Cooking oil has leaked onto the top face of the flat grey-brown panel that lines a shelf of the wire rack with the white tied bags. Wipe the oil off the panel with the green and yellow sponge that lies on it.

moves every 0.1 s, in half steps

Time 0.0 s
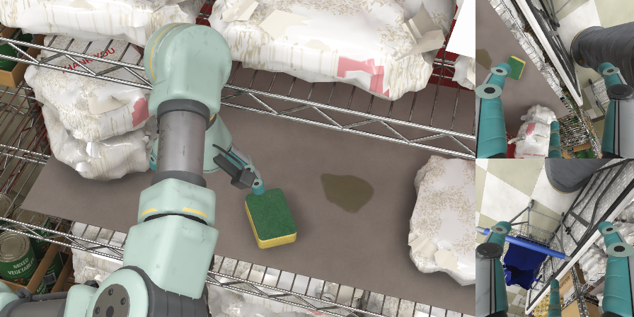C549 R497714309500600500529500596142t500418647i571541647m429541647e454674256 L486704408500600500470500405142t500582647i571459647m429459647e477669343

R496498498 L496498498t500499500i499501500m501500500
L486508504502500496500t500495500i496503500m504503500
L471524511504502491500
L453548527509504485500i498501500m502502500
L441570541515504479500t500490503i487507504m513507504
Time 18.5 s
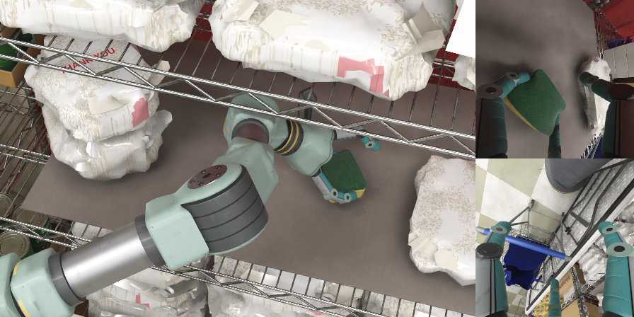C549 R497714308500600500529500596142t500418647i571541647m429541647e454674256 L550761471574565519563424516089t500553647i546474646m455474646e494694396

L523496526
L492498521
L460498508i495500500m506501501
L437498494
L417498481
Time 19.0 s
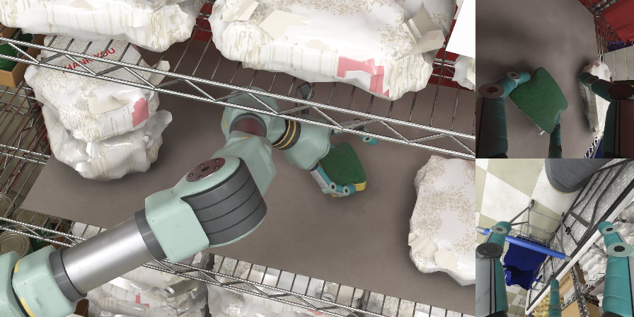C549 R497714308500600500530500596142t500418647i571541647m429541647e454674256 L547761473574564519562423516088t500553647i546475647m455476647e493694399

L408496472
L410496469m506498500
L419496463m505497500
L431498453i495498500e499480472
L440498441m505497500
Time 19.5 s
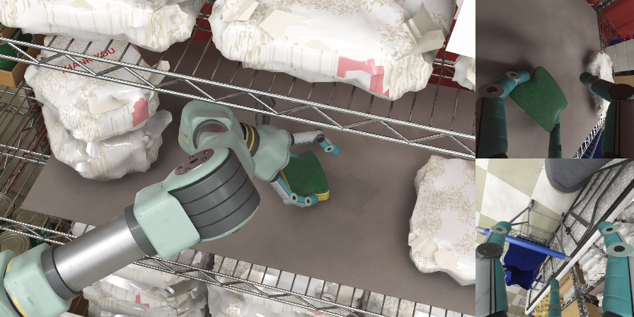C549 R497713309500600500529500596142t500418647i571541647m429541647e454674256 L532761468574564519562423516088t500553647i547475647m456475647e491687396

L444498429i494497499m505497499
L444498422m504497499
L444496417m504497499
L445492419i493497500m503497500
L452492431m503497500
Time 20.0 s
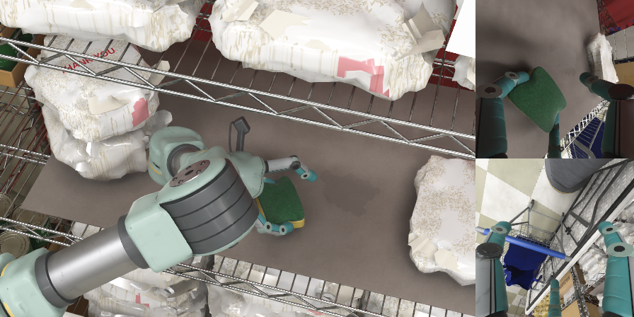C549 R497714308500600500529500596142t500418647i571541647m429541647e454674256 L520760452574564519562423516089t500553647i547473646m456473647e490681387

L465492447i493498500
L478494469i493499500m503498500
hold
Li493500500m503499500
Li493501500
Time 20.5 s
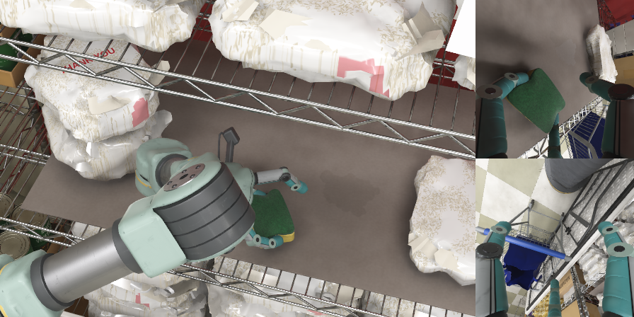C549 R497714309500600499529500596142t500418647i571541647m429541647e454674256 L517760446574564519562423516090t500553647i546472646m454472647e489678383

Lm504500500
Li493501500
L496496498t500509500i501496501m495496500
L496492498t500517500i511491501m486490500
L496486498t500522500i520486500m478486499
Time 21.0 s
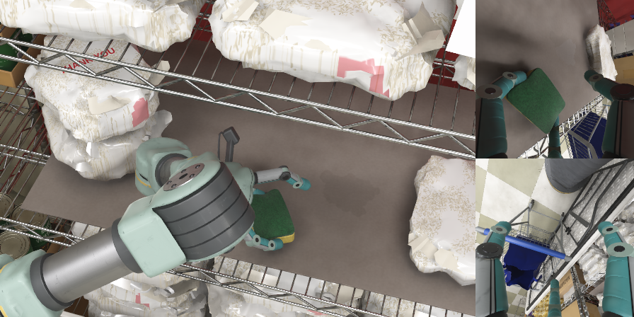C549 R497714308500600500529500596142t500418647i571541647m429541647e454674256 L516759446574564519562423516110t500564647i552468648m446467647e489678383

L496480498t500517500i520487499m478486498
L495466496i513494498m489495498e496490479
L490450492i504501499m499502500
L490430476i499503500m504504501
L493414450t500499500i498503500m503503501
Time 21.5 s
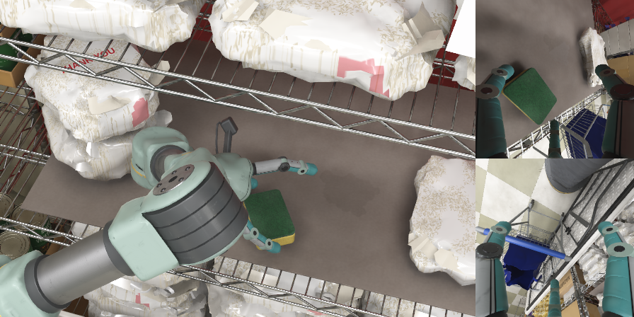C549 R497714309500600499529501596142t500418647i571541647m429541647e454674256 L516751444574564519562423516139t500577647i567461647m433461646e487674379

L504412422
L518422400
L524438394
L524450405
L516462431
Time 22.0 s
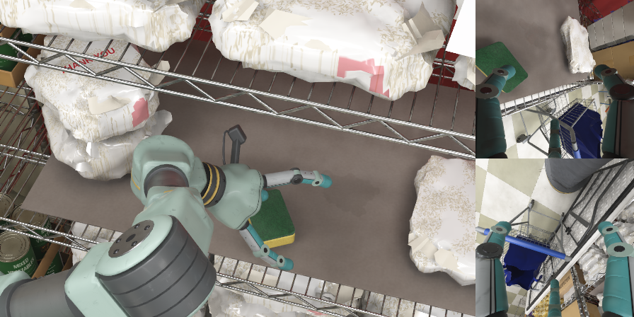C549 R497714308500600500529500596142t500418647i571541647m429541647e454674256 L519737426574564519562423516136t500576647i565462646m434462647e479666355

L507476463
hold
hold
hold
hold
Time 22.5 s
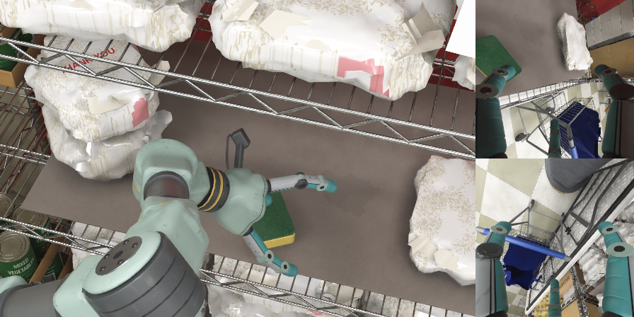C549 R497714309500600499529501596142t500418647i571541647m429541647e454674256 L520735423574564519562423516136t500576647i565462646m434462647e476666349

hold
hold
L498496497
hold
hold
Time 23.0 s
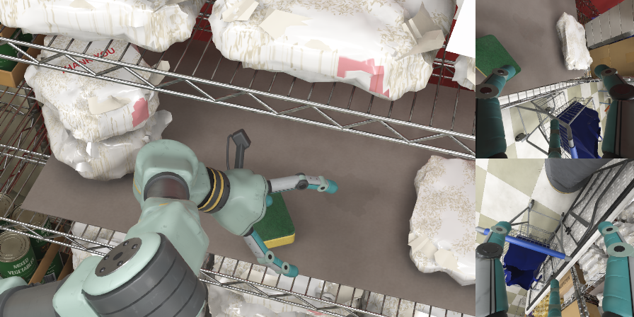C549 R497714308500600500529500596142t500418647i571541647m429541647e454674256 L520735423574564519562423516136t500576647i565462646m434462647e476666349

hold
hold
hold
hold
hold
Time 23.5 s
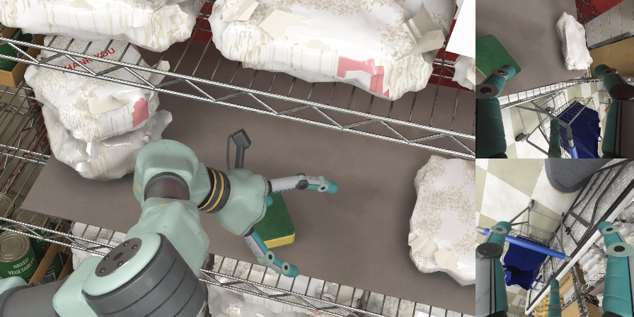C549 R497714308500600500529500596142t500418647i571541647m429541647e454674256 L520735422574564519562423516136t500576647i565462646m434462647e476666349

hold
hold
hold
hold
hold
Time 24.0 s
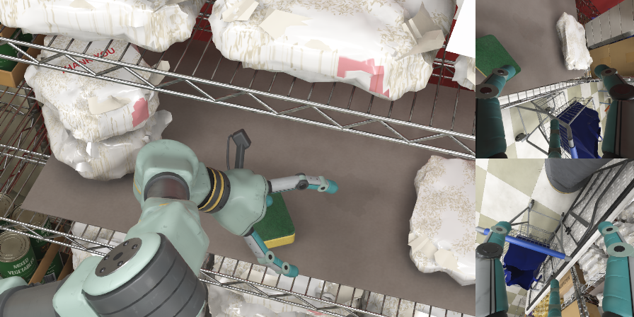C549 R497714309500600500529500596142t500418647i571541647m429541647e454674256 L520735423574564519562423516136t500576647i565462646m434462647e476666349

hold
hold
hold
hold
hold
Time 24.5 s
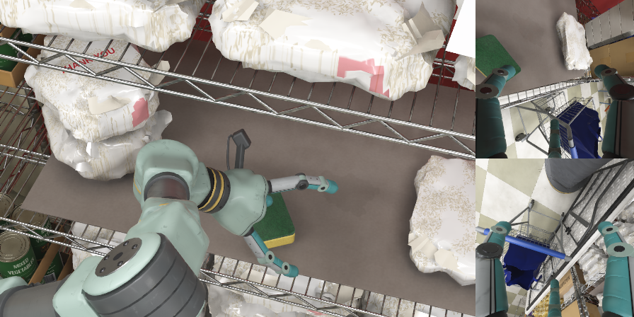C549 R497714308500600500529500596142t500418647i571541647m429541647e454674256 L520735423574564519562423516136t500576647i565462646m434462647e476666349

done
